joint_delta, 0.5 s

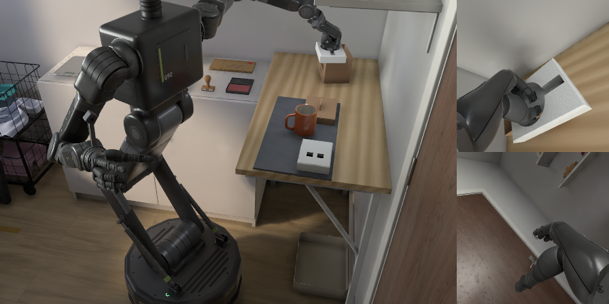R joints -31 14 46 141 35 -13 77, 320 -431 334, 94 32 10, 26 -89 38, 96, tips 15 -12 123, 21 106 124, 4 106 125, -13 107 122, -28 104 102. L joints 72 110 -89 86 79 -38 18, 268 746 155, -2 11 -99, -83 -56 -4, 3, tips 15 -33 124, 16 -57 125, 7 -45 63, -10 -43 56, -22 -42 51. Torso joints 374. Base. Camera 925 -927 928, -47 65 -60, 82 57 -1

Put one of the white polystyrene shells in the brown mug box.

R499501501499501501500500 L545411461213736500193497t501488496i502512496m500500500r500500500l500500500 B500500500
